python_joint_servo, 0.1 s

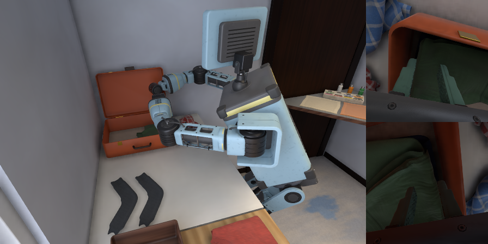R joints 129 27 -107 71 105 -87 -77, 599 -204 109, -12 -3 -99, -87 -47 12, 34. L joints 115 -1 -83 67 89 -85 7, 540 -95 106, -4 -18 -98, 87 48 -12, 34. Torso joints 369. Base. Camera 146 919 773, 23 -83 -50, -97 -25 -3
right.servo_j([2.247, 0.477, -1.865, 1.243, 1.836, -1.517, -1.344])
right.gripper.move(0.034)
left.servo_j([1.999, -0.021, -1.455, 1.165, 1.546, -1.484, 0.121])
left.gripper.move(0.034)
torso.move(0.369)
base.move(0.000, 0.000, 0.000)

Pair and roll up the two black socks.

right.servo_j([2.277, 0.491, -1.845, 1.268, 1.834, -1.517, -1.330])
left.servo_j([2.035, -0.018, -1.444, 1.179, 1.543, -1.514, 0.133])
